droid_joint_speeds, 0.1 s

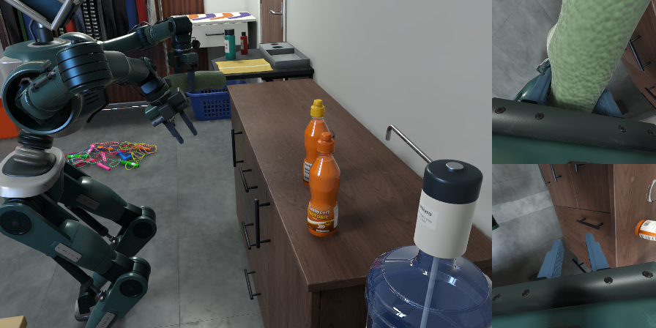R joints 129 51 -121 139 -103 70 -2, 390 -180 922, 46 0 -89, 89 0 46, 34. L joints 95 51 -77 115 100 -104 -75, 398 201 951, -1 0 -100, 64 -77 -1, 56. Torso joints 291. Base. Camera 406 -1303 1374, 12 89 -44, 99 -15 -4

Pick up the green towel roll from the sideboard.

[0.01, 0.02, 0.00, 0.01, 0.00, 0.00, 0.00, 0.69, 0.01, -0.01, 0.00, 0.01, 0.00, 0.00, 0.02, 0.54, 0.000, -0.107, -0.097, 0.01]
